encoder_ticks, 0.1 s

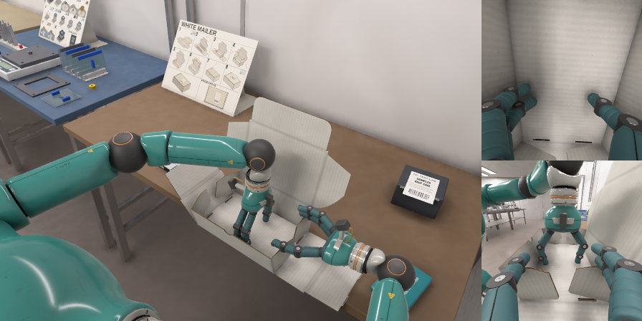R joints 38 61 13 92 -42 79 -163, 494 -275 942, 14 99 -10, 99 -13 7, 100, tips 0 -60 150, 12 53 149, -12 61 150. L joints 129 9 -77 51 -82 91 62, 510 -170 869, -1 0 -100, 99 -15 -1, 82, tips 0 49 145, 12 -55 146, -12 -46 146. Torso joints 354. Base. Camera -74 -439 1577, 70 38 -60, 48 -88 1
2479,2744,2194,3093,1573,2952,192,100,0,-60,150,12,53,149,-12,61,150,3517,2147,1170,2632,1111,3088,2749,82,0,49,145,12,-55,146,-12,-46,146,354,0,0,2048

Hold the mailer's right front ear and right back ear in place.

2490,2731,2187,3075,1559,2963,188,91,0,-55,149,12,49,148,-12,55,149,3506,2133,1164,2606,1112,3089,2729,91,0,54,145,12,-54,146,-12,-53,147,353,0,0,2048
